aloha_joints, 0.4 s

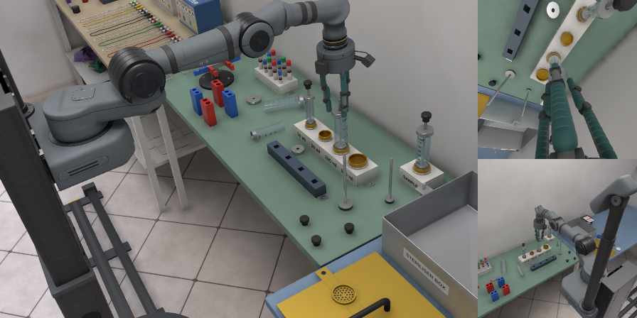R joints 22 -21 83 18 -27 91 165, 741 -68 195, 4 0 -100, 22 97 1, 43. Torso joints 922. Base. Camera -49 -1159 1069, 31 73 -60, 87 -47 -13
[0.385, -0.368, 1.447, 0.318, -0.472, 1.595, 2.877, 0.34, 0.922, 0.000, 0.000, 0.000]

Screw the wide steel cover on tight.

[0.393, -0.384, 1.456, 0.313, -0.478, 1.581, 2.892, 0.42, 0.923, 0.000, 0.000, 0.000]
